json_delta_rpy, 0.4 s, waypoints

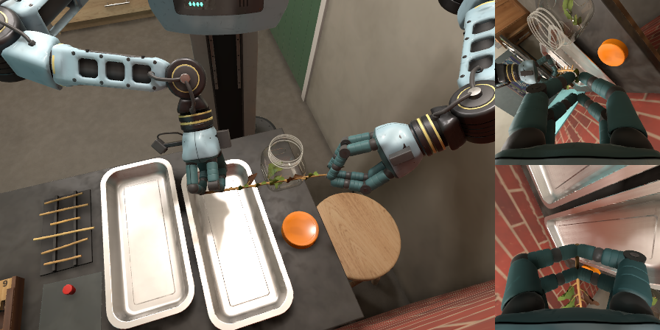R 515 -23 98, 67 13 -73, -74 11 -66, 0, tips 19 -6 108, 19 6 108, -19 6 108, -19 -6 108. L 512 201 164, 5 -78 -62, 65 50 -58, 4, tips 18 9 131, 19 -11 132, -19 -7 131, -19 7 131. Base. Camera 771 31 635, -52 2 -86, 5 100 0

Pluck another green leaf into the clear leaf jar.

{"right": {"position": {"x": 0.0, "y": 0.1, "z": 0.0}, "rotation": {"roll": 0.0, "pitch": 0.2, "yaw": -0.2}, "thumb": {"thumb_x": 0.0, "thumb_y": 12.9, "thumb_z": -11.0}, "index": {"index_x": 0.0, "index_y": -19.0, "index_z": -23.0}, "middle": {"middle_x": 0.0, "middle_y": -18.9, "middle_z": -20.1}, "ring": {"ring_x": 0.0, "ring_y": 19.0, "ring_z": -21.0}}, "left": {"position": {"x": -7.5, "y": -1.7, "z": 7.1}, "grip": 0.00, "thumb": {"thumb_x": 0.0, "thumb_y": -4.6, "thumb_z": -1.6}, "index": {"index_x": 0.0, "index_y": 6.6, "index_z": -1.8}, "middle": {"middle_x": 0.0, "middle_y": 3.3, "middle_z": -1.4}, "ring": {"ring_x": 0.0, "ring_y": -3.3, "ring_z": -1.4}}}
